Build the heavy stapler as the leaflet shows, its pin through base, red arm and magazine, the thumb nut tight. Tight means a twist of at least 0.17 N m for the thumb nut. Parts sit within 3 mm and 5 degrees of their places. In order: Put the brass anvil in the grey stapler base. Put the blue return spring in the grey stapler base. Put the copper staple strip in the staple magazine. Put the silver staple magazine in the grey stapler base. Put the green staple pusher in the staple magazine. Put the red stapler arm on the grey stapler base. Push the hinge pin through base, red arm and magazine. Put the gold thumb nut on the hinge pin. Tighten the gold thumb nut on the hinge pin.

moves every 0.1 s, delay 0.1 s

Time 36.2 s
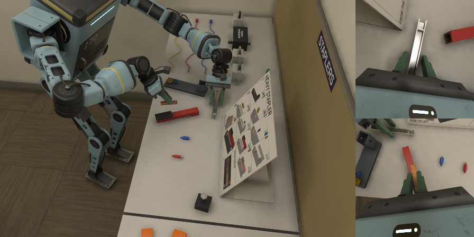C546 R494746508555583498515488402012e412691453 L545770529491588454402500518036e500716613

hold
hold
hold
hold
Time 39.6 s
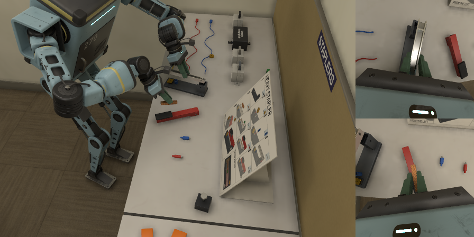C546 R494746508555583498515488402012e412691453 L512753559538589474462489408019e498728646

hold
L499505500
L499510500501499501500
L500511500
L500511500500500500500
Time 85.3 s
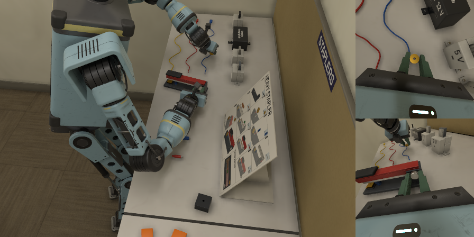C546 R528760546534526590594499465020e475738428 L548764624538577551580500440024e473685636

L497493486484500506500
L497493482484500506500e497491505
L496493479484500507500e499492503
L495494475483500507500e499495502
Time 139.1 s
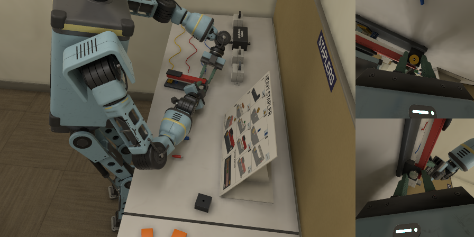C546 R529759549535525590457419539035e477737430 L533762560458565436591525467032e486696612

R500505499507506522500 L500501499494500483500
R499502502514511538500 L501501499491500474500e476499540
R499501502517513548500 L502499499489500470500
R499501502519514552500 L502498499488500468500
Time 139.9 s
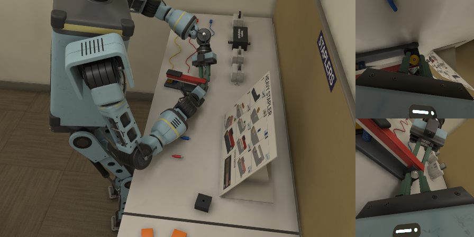C546 R529760548534526590563422499020e464744437 L534763559504559419583453470023e468701633

R501500501507506519500 L499499500496500488511
R501500501504503509500 L499500500501501502500
L498501500505501514500
L498501500508501523500
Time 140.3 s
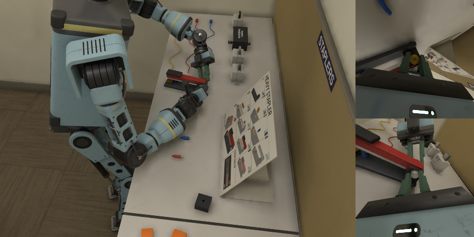C546 R529760548534526590577438489020e459746442 L534762559508556418579446471023e463704635

L498502500510500529500
L498502500511500530500
L499501500511500530500
L499501500511500530500
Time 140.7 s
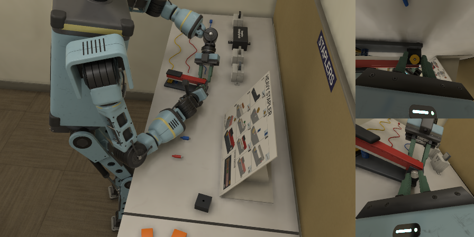C546 R529760548534526590578438489020e459746442 L534762560482566427593488466034e475698627

L498501500510501527500
L499500500508501521500
L499500499505500513500
hold
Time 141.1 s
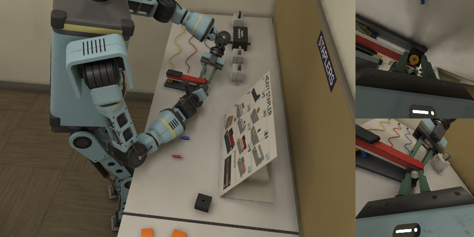C546 R529760548534526590578438488020e459746442 L533762560458565436591526467034e487696611

hold
L500500499498501495466
L500501499496501489500
L500501499493500483500
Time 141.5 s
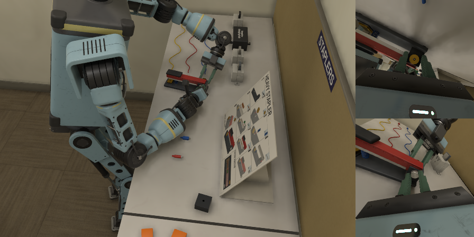C546 R529760548534526590578438488020e459746442 L533762560459565436591524466034e487695610

L501501499492500479500
L501500499492500477500
L501499499491500477500
L501500499491500477500
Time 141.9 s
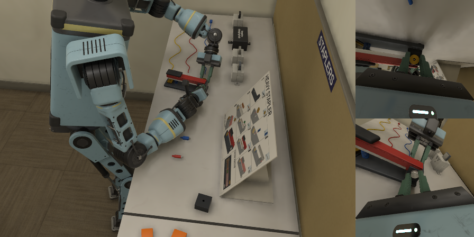C546 R529760548534526590578438488020e459746442 L534763560480567429593491466024e479696623

L501499499491500477500
L500498500491501477500
L500499500492501478500
L500500500494501482500
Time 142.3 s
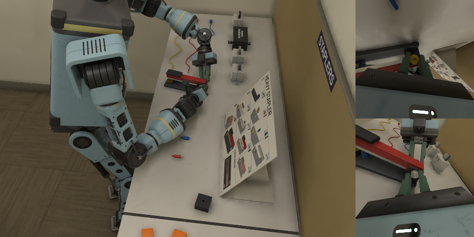C546 R529760548534526590578438488020e459746442 L534762559502560420585456469023e469701632

L500500500495500486500
L500500500497500491500
hold
hold
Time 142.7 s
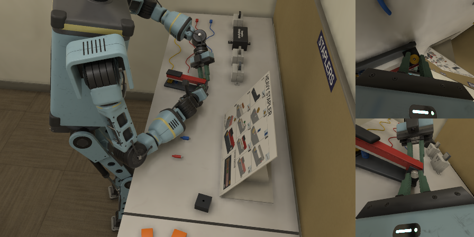C546 R529760548534526590578438488020e459746442 L534762559511555417577442472023e463704635

L499501501501500503511
L499501501502500509500
L500501501506500518500
L499501501510500526500
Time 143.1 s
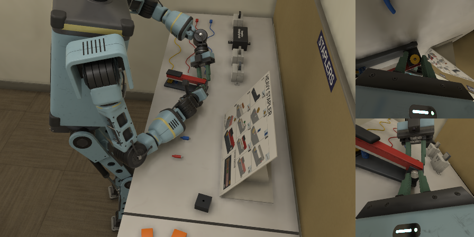C546 R529760548534526590578438488020e459746442 L534762560506558418582451471034e464703634

L499500501511500530500
L498501501511501531500
L499501501511501531500
L499501501510500529500
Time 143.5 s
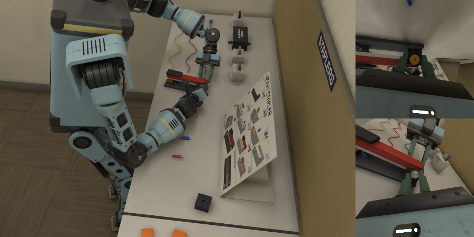C546 R529760548534526590578438488020e459746442 L533763560477567429594496466034e477697625

L499500500508500523500
L499500500506501516466
L500499500502501503500
L500500500497500491500
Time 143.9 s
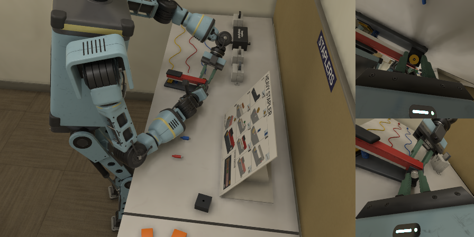C546 R529760548534526590578438488020e459746442 L533762560457564436590528467026e487696610

L501501500493500481500
L502500500491500475500
L502499500490500472500
L502499500489500471500
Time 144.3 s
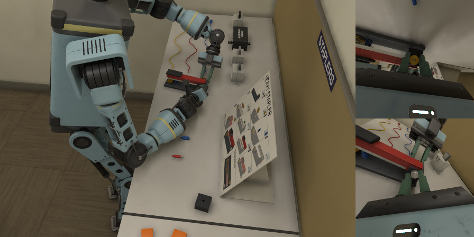C546 R529760548534526590578438488020e459746442 L534763560475567430594499466024e481696620

L501499500489500471500
L501498501490500471500
L501499501490500471500
L501499501490500472500
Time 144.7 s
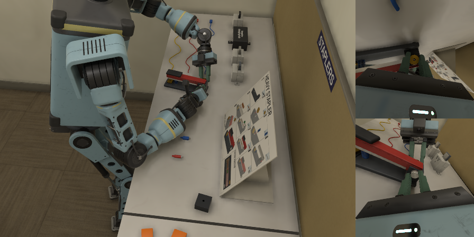C546 R529760548534526590578438488020e459746442 L534763560503560420585456470023e468701632

L500498500490500472500
L500498501491500472500
L500498501491500473500
L500499501492500475500
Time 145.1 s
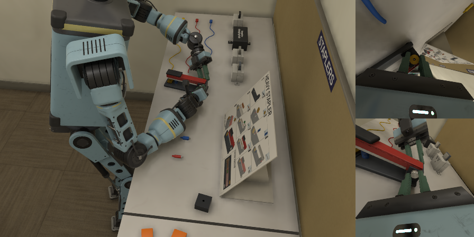C546 R529760548534526590578438488020e459746442 L535762559523542412561423479024e457710635

L500499501494500479500
L500500502496500486510
L499500502500500497500
L499501501503500508500
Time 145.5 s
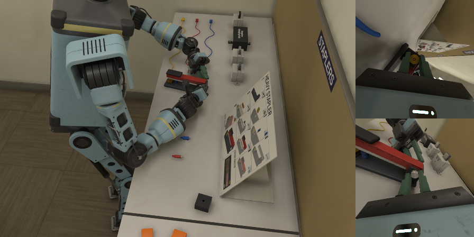C546 R529760548534526590578438488020e459746442 L535762559532528409540409486031e449719632

L500501500506500516500
L499501500508500521500e522474510
L499501500508500524500
L499501501508500525500
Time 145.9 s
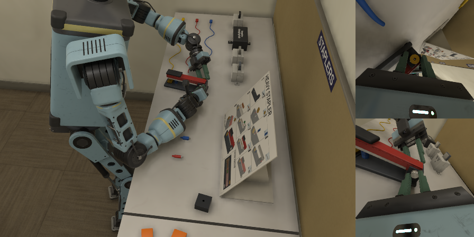C546 R529760548534526590578439488020e459746442 L535762559523544413561424478033e455711635

L499501501509501526500
L499501500510501527500
L499501500510500527500
L499501500510500528500
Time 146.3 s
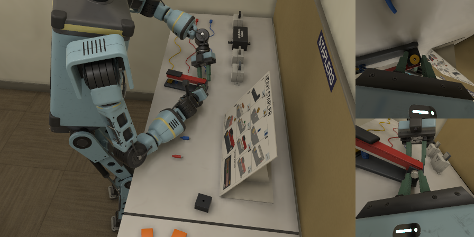C546 R529760548534526590578439488020e459746442 L534762560501560420585457469033e466702634

L498501500510500528500
L498500500510501527500
L498500500510501527500
L499500500509500526500
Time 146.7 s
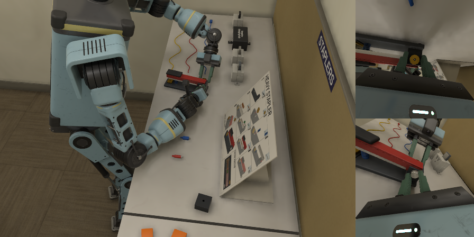C546 R529760548534526590578439488020e458746442 L533762560474567430594500466033e479696624

L499501500507500520500
L499501500505500514466
L499500500501500502500
L500500500497500491500
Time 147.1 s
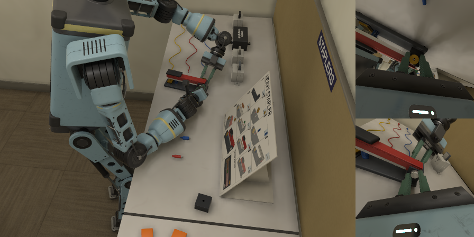C546 R529760548534526590578439488020e458746442 L533762560457564436590528468023e488696610

L501500499493501481500
L502500499491500475500
L502499499490500472500
L502498499489500471500
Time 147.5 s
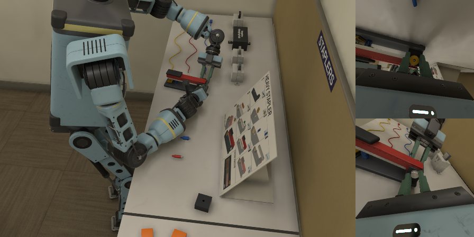C546 R529760548534526590578439488020e459746442 L534763560476567430594499466024e481696621

L501498499489500471500
L501498500490500471500
L501499500490501472500
L501499500490501473500
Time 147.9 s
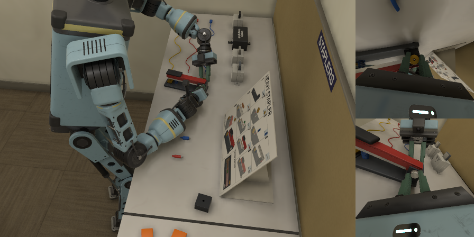C546 R529760548534526590578439488020e458746442 L534763560503560420585456470023e469700633

L500498500490500472500
L500498500491500472500
L500498500491500473500
L500499501491500475500
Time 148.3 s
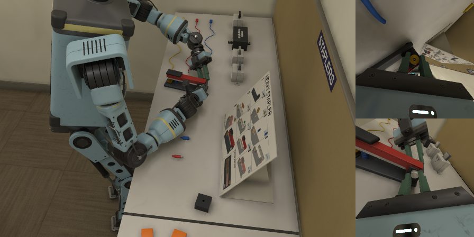C546 R529760548534526590578439488020e459746442 L535762559523543413561424478024e457709636

L500499501493500480500
L500500501496500486510
L499500501500500497500
L499501501503500508500
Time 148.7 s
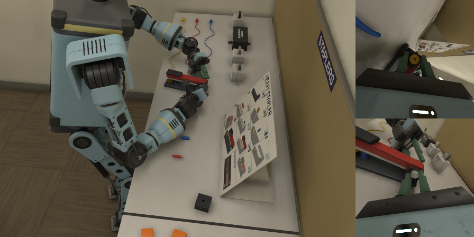C546 R529760548534526590578439488020e459746442 L535762559532528409540409486033e450718633

L500501500506500516500
L499501499507500522500
L499501500508500524500
L499502500509500525500
